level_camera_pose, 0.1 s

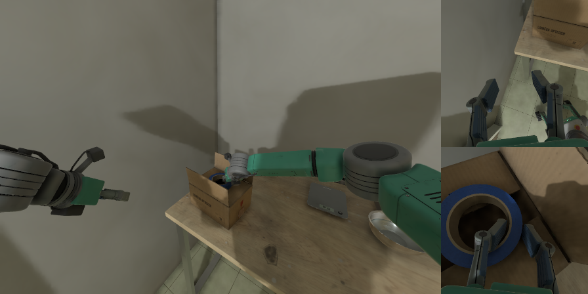R 47 450 609, -11 76 64, 98 0 17, 26. L -288 292 324, 8 73 67, 99 -1 -11, 52. Base. Head -6 24. Camera 1483, 0 41 91, 100 0 0
R512612402489576564598500517026 L428573331508573567599499489052 B500500500 E500500

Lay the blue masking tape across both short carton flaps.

R512612402489575565598499518046 L428573331507573567599500489052
